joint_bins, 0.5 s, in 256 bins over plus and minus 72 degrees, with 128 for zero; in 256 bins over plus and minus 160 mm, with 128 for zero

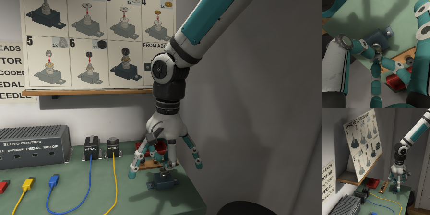R joints -60 40 99 0 41 35, 333 480 69, 0 0 -100, 91 42 0, 19, tips 0 -17 133, 90 -29 145, 10 14 133, -10 14 133, -89 -29 145. Torso joints 743. Camera -93 435 368, 94 13 -31, 16 -99 5

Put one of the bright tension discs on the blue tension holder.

128 130 128 128 126 128 6 128 128 128 128 128 128 128 128 128 128 128 128 128 128 128 128
